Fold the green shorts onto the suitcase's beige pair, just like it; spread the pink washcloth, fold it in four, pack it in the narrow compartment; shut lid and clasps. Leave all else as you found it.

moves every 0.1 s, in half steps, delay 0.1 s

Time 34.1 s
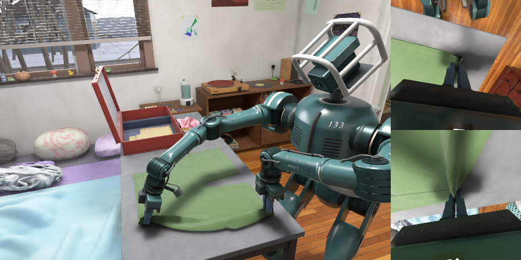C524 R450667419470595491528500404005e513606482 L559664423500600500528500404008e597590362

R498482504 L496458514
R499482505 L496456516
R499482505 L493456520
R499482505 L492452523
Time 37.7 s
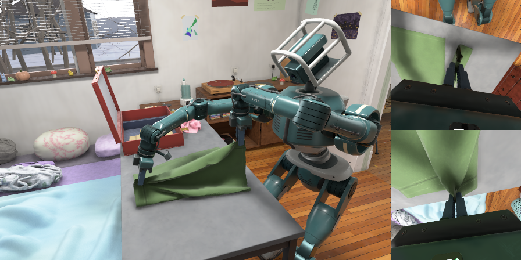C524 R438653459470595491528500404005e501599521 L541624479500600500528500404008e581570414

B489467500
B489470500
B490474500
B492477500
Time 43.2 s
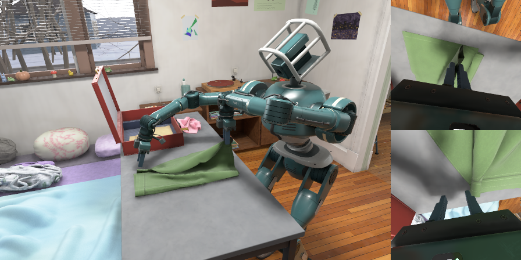C524 R426663512470595491527500404044e493603571 L532640511500600500528500404008e567578446

hold
hold
hold
hold
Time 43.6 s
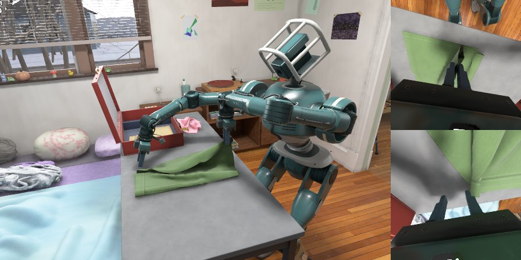C524 R426663512470595491527500404044e493603571 L532640511500600500528500404008e567578446

hold
hold
R501494502
R509466511501500495500
R518434524502500492500
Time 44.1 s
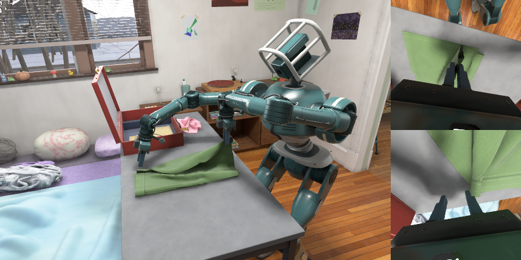C524 R426662512470595491527500404044e493602572 L532640511500600500528500404008e567578446

R523422533502500492500
R525428536504500491500
R528440537504500491500
R530450540503500489500
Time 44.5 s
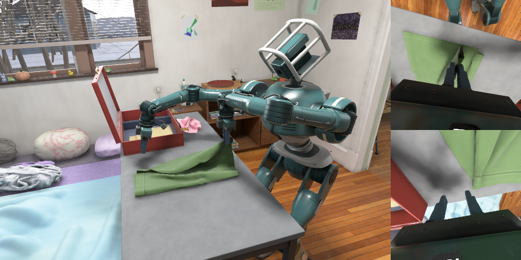C524 R431646519476597493528500404044e494596578 L532640511500600500528500404008e567578446

R532462544503500489500
R533472546504500491500
R535476549502500492500
R537478553501500490500
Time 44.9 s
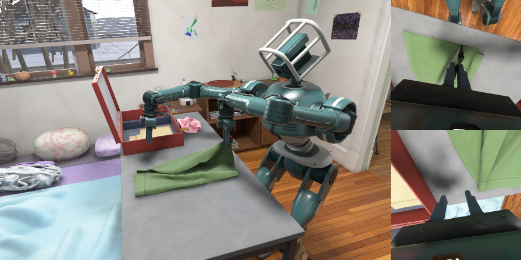C524 R438638528483598496528500404044e496593586 L532640511500600500528500404008e567578446

R540480553503500489500
R541482555503500489500
R543484559504500491500
R546484564504500491500
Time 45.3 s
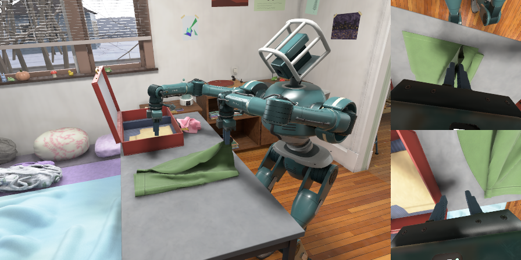C524 R446634540490599497528500404044e500593596 L532640511500600500528500404008e567578445

R547488566503500489500
R547490567501500490500
R549494571502502492500
R548496569502500492500
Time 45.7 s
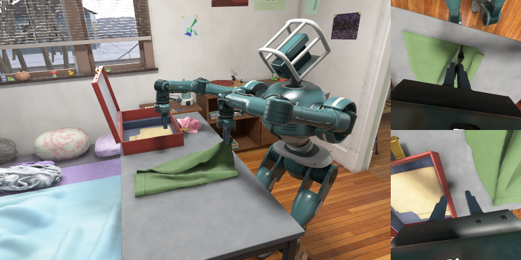C524 R456632555496600499528500404044e507595607 L532640511500600500528500404008e567578445

R532498544503500494500
hold
hold
hold
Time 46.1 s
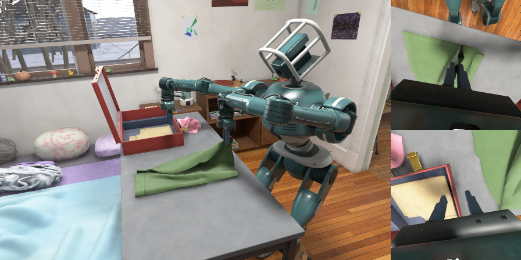C524 R462631562499600500528500404044e512597615 L532640511500600500528500404008e567578446

R500500500
hold
R500500496 L501500497 B500500499
R499500489499498498500 L503500494500498500500 B500499497
R499500482 L503500489 B500498494
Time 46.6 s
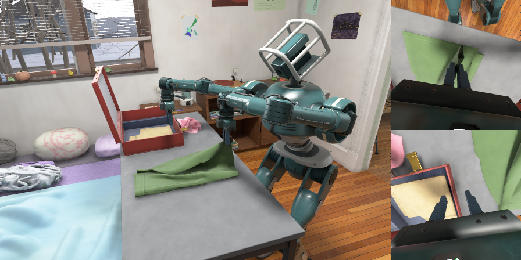C524 R462631562500600501527501404044e512597614 L532640511500600500528500404008e567578445

R499500478500496500500 L503500485500496500500 B500497492
R498500471e489488485 L505500481500496500500 B499496489
R498500464500494500500 L508500477500494500500 B499495487
R498500460498494501500 L507500473500494500500 B499495485
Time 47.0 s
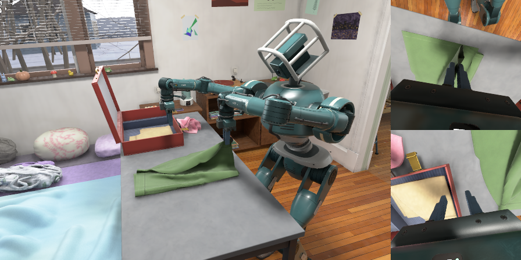C524 R462631562500600500527500404044e511595615 L532640511500600500528500404008e566578445

R497502454500494500500 L508500470500494500500 B499494484
R496500449500492500500 L511500466500492500500e517490470 B499493482
R496500445500492500500 L512500465500492500500 B499493481
R497500442498492501500 L511500464499492498500 B499492479
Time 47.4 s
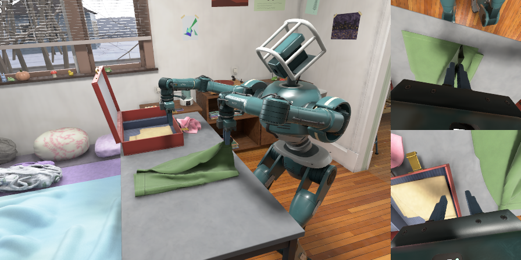C524 R462632562500600500528500404044e510593616 L532640511500600500528500404008e564577443

R497498437500490500500 L511500459499492498500 B498492478
R497500437500490500500 L511500459500490500500 B498491477
R497500435500492500500 L513500458500490500500 B499491476
R496500433500492500500 L514498455500490500500 B499491476
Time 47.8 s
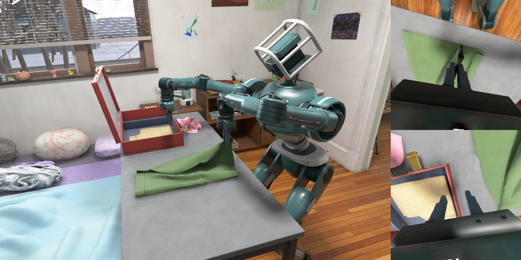C524 R462631562500600500528500404044e509592618 L532640511500600500528500404008e561576442

R496502433500490500500e477484456 L512500456500490500500 B498492476
R497500435498490501500e477486456 L513500458500490500500 B498492476
R497498435498490501500 L514498460500492500500 B499491476
R496500436500490500500 L513498458500492500500 B499491477
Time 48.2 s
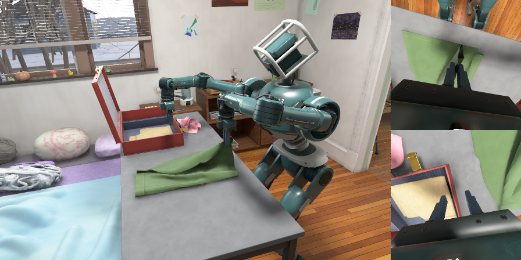C524 R462631562500600500528500404044e508589619 L532640511500600500528500404008e558576441

R496502440500492500500 L511500459499492498500 B499492478
R498498444500492500500 L512500461497492499500e522492469 B498493479
R497500446500492500500 L511500466498492501500 B499493481
R497500451500492500500 L510500469500492500500 B499493482
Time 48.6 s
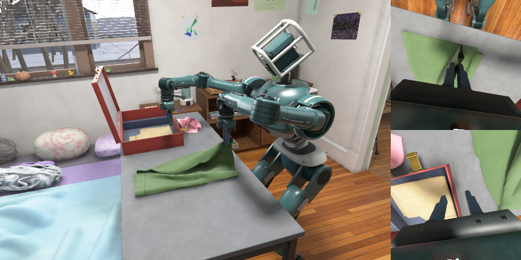C524 R462631562500600500528500404044e508588620 L532640510500600500527499404008e555576440

R497500454500494500500 L508500470500492500500 B499494484
R498500460498494501500 L508500474500494500500 B499495485
R499500466 L506500478500496500500 B499495487
R499500473500496500500 L504500484500496500500 B499496490
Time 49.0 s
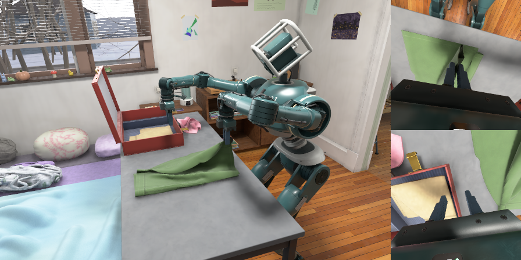C524 R462631562500600500528500404044e508588620 L532640511500600500528500404008e554576440

R497500479 L504500486 B500497492
R498500485500498500500 L503500489500498500500 B500498494
R500500491 L501500493
L502500499
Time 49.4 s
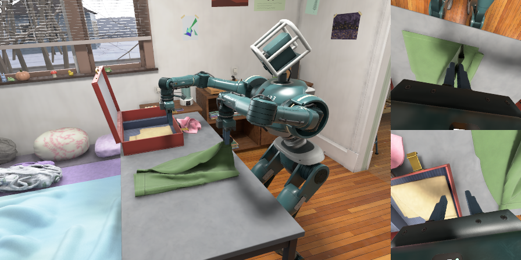C524 R461632562500600500527500404044e508588620 L532640511500600500528500404008e552576440

hold
hold
hold
R500500500
L498504508
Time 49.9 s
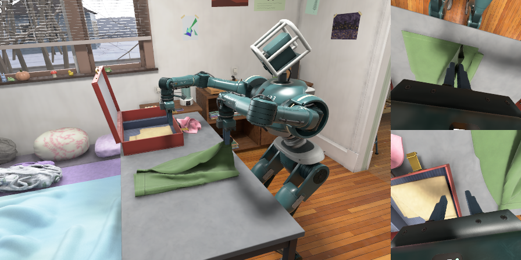C524 R462631562500600500527500404044e508588620 L532640511500600500528500404008e553576440

L493516529
L491528549
L489532554
L490530552
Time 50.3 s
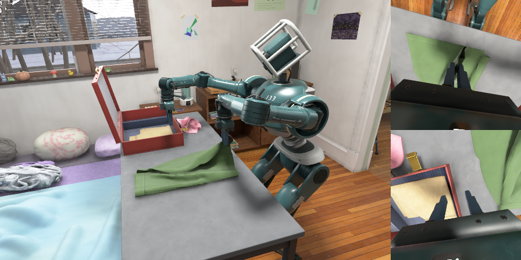C524 R462631562500600500527500404044e508588620 L531643516500600499528499404008e549577445

L491532549
L491532544
L491532542
L492532539
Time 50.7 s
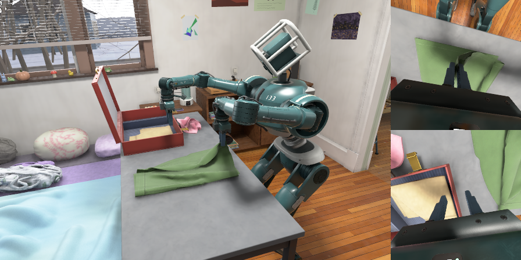C524 R462631562500600500527500404044e508588620 L529650527500600499528499404008e542581455

L493534536
L494534533
L493534532e488514532
L493534529e489514534
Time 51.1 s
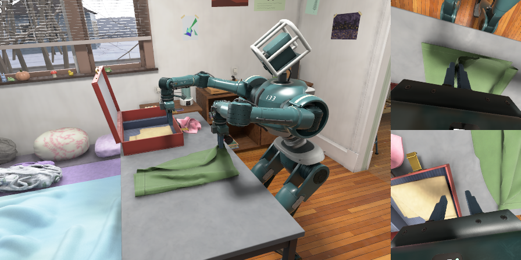C524 R462631562500600500527500404044e508588620 L527658535500600499528499404008e538585463

L494532526
L495534524
L495536524
L496530518
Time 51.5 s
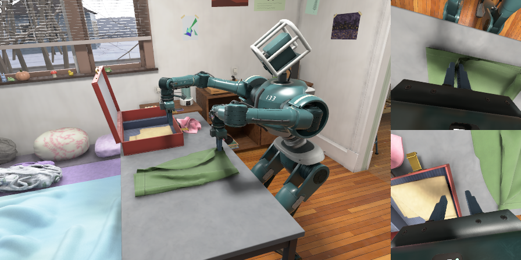C524 R462631562500600500527500404044e508588620 L525666541500600499528499404008e536589470

L498516508
hold
L500500500
hold
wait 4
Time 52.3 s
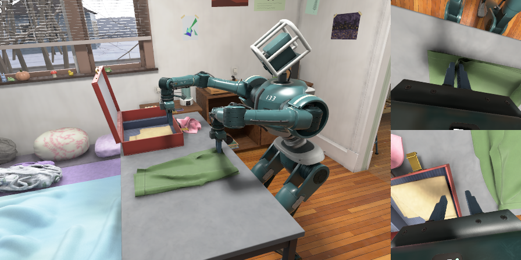C524 R462631562500600500527500404044e508588620 L525669543500600499528499404008e535592472

L498498508500500500510
L496498516500500500519
L496498521
L495498519502500499518
L495498515
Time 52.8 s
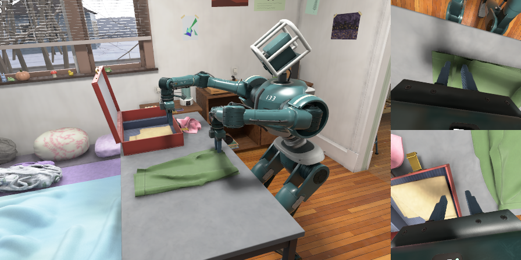C524 R462631562500600500527500404044e508588620 L524669545500600499528499404027e535592475

L497500511500500500518
L499500507
L499500505
hold
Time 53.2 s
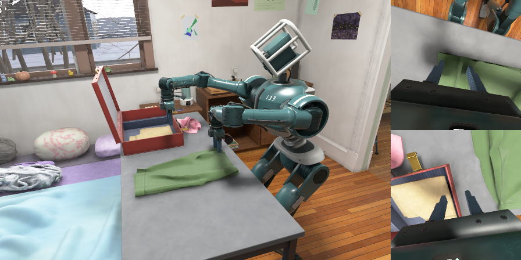C524 R462631562500600500527500404044e508588620 L524668548500600500527500404054e535593477

hold
hold
L498486497500512500506
L494472494500526500511
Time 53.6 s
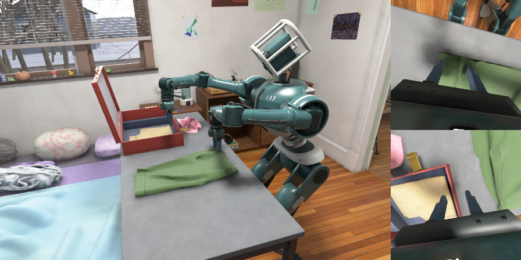C524 R462631562500600500527500404044e508588620 L523668548500600500527500404054e535593477

L493466492500532500500
L493470492500532500505e504482486
L492478491500532500500e503486489
L491484489500532500505e503490489
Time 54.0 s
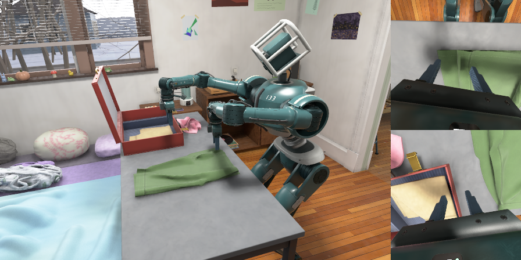C524 R462631562500600500527500404044e508588620 L522662547500600500504500400070e535590475

L491492489500534500500
L491498489500536500505
L490500487500538500500
L488502484500538500505
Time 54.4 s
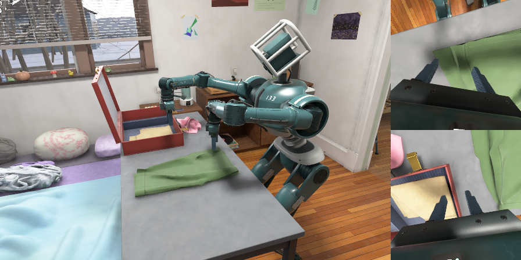C524 R462631562500600500527500404044e508588620 L520660544500600500481500402080e536589473

L487502482500538500500
L487500482500538500505
L487500482500538500500
L487500482500536500505
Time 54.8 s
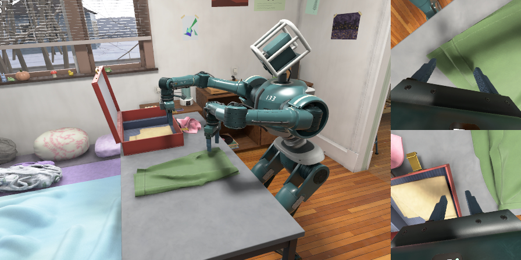C524 R462631562500600500527500404044e508588620 L517660540500600500451500413090e536591469

L487500482500538500500
L487500482500538500505e503500485
L487502482500538500500e503494489
L488502484500538500505e503498489
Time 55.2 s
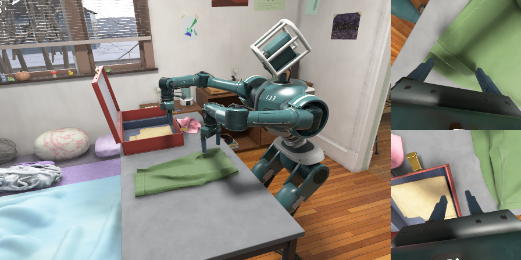C524 R462631562500600500527500404044e508587620 L515660536500600500429500429100e537592466

L490502483498538501500
L491502484498538501505
L491502489500538500500
L491504492500536500500
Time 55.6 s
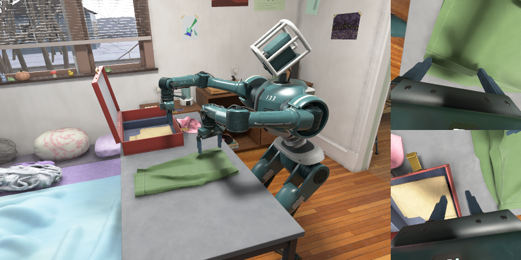C524 R462631562500600500527500404044e508588620 L513661533500600500412500452110e537592464

L493512492500526500500
L493522492500516500500
L494530494500512500500
L496532498500510500500
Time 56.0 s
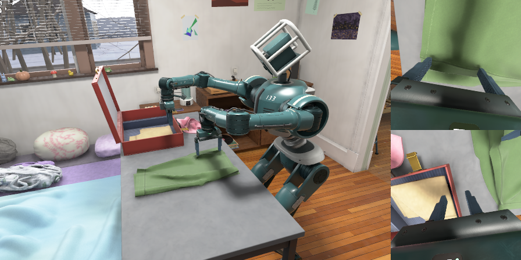C524 R462631562500600500527500404044e508588620 L511664531500600500405500469110e537594463

L499526498500506500500
L500516500
L500512500
L500508500
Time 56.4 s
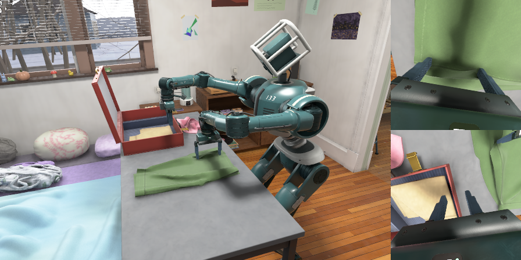C524 R462631562500600500527500404044e508588620 L511669531500600500404500472110e537597463

L500506500
L500504500
hold
hold
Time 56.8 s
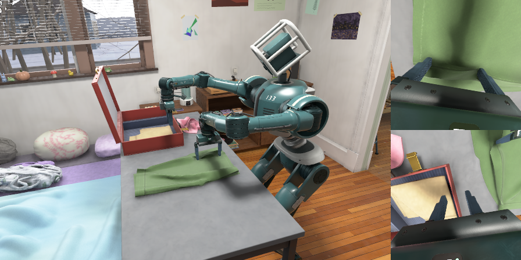C524 R462631562500600500527500404044e508588620 L511670531500600500404500472110e537598463

hold
L499502503
L499504505
L499504505
L498502508
L496502514
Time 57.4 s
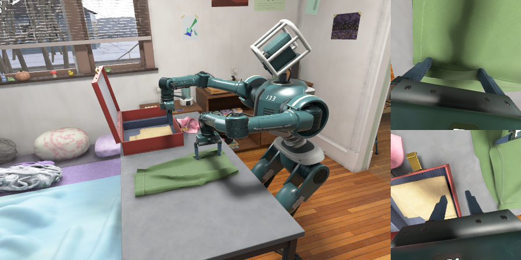C524 R462631562500600500527500404044e508588620 L511670532500600500404500472110e537598464

L496502518
L496502521
L494502522
L493502525e495500524
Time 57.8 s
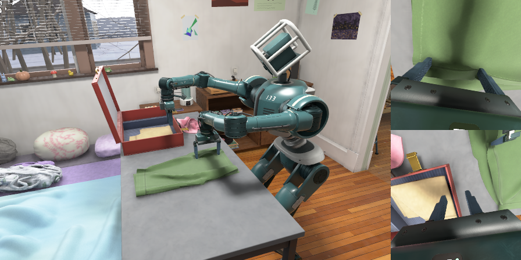C524 R462631562500600500527500404044e508588620 L510670535500600500404500472110e536599467

L494502526e495498528
L496502518
hold
hold
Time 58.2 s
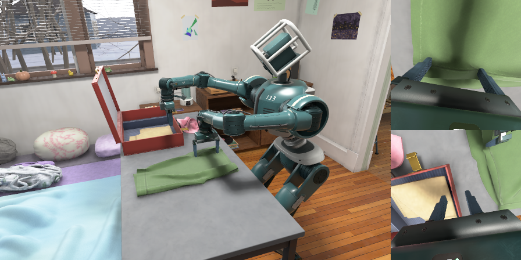C524 R462631562500600500527500404044e508588620 L509670539500600499404500472110e535599471

hold
hold
R503502498500508500503 L499480498500500500495
R506504494500516500506 L498460497500500500490
R509506492500518500500 L496454493
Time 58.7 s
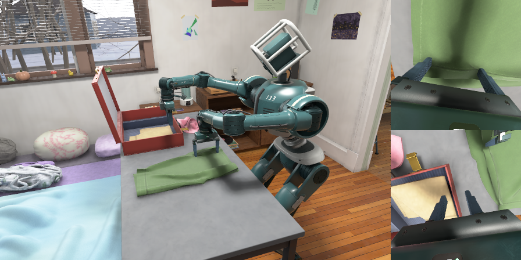C524 R462631562500600500525500403044e508588620 L509669539500600500404500472108e535598471

R510508490500518500509 L494462490500502500497
R511510487500526500500 L492476482
R512510484501534502512 L489486472500500500497
R514512480501538502500 L485492458
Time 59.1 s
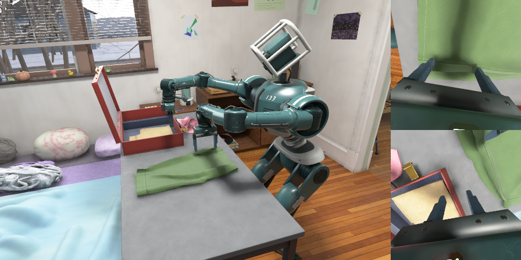C524 R464633560500600500513500401049e508588620 L508661538500600500404500473097e536594469

R517514477500538500503 L482492444500500500497
R519516473500536500500 L478494432e515490450
R520518470500536500504 L475494424500500500497
R522520469500538500500 L473494416
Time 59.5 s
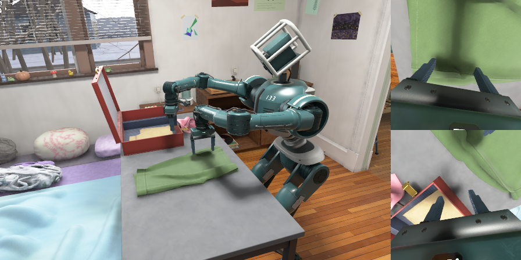C524 R467636555500600500482500402059e508589618 L504659526500600500404500473091e538593460

R521522468500538500503 L473494412500498500497
R520522466500538500500 L471496408
R521524465500538500503 L471496408500500500497
R522526467500538500500 L472498410e525496456
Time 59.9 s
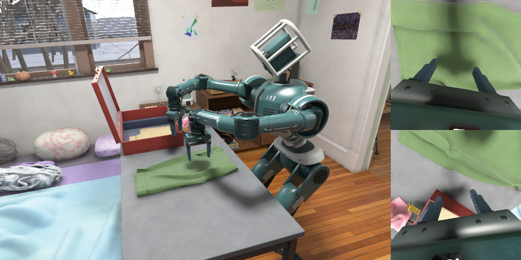C524 R472640548500600500456500410066e506590614 L498658507500600500404500472085e543593448

R522526467500536500503 L473498416500500500497
R521526465498536501500 L474498423
R520528466498538501504e494502478 L477498430500500500497
R519530469500538500500 L480498445
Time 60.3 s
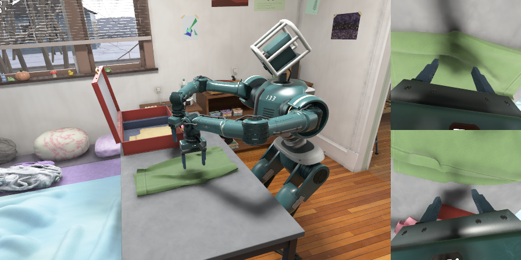C524 R477646541500600500433500426072e505592610 L493658489500600501404500472079e548593439

R518530471500538500500 L484500456
R516534472500534500500 L487508466
R515540471500530500500 L489516472
R515546471500528500500 L491526480
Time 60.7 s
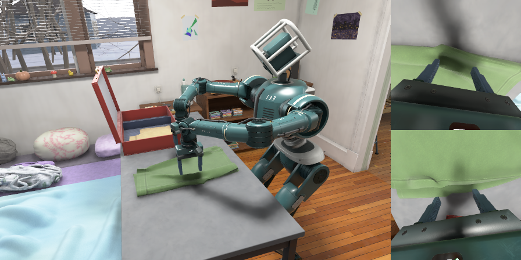C524 R480652535500600500417500444076e504593605 L489658479500600501404500472076e551594436

R516548472500528500500 L490532483
R512544477499528503500 L492532486
R509536483499526503500 L495530491
R506528490500516500500 L498524497
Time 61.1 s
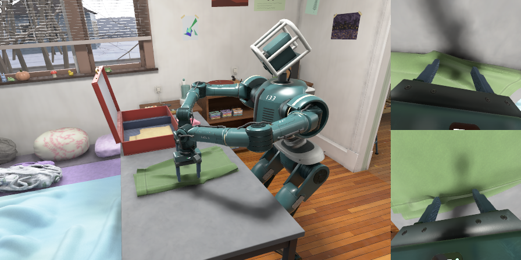C524 R483661529500600500407500463076e503598600 L487663475500600500404500472076e551598436

R501522495 L500518500
R501518497 L500516500
R500514500 L500516500
R500510500 L500514500
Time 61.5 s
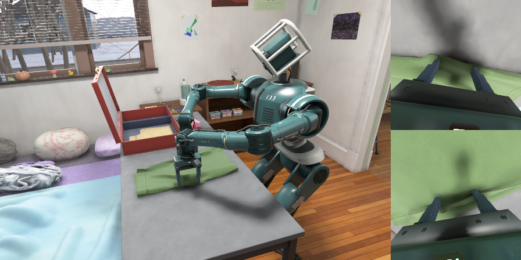C524 R484668527500600500404500473076e503601598 L487669474500600500404500472076e550600436

R500508500e500504500 L500510500e498498504
Re499500498 L500506500
hold
R499502498
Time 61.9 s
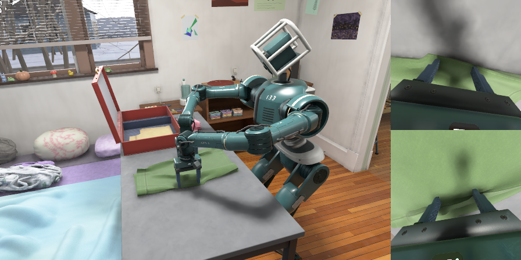C524 R485669527500600500404500473076e503601598 L487670474500600500404500472076e550600436

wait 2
L500508500
L500510500
R498502501
R499502503
R499502505
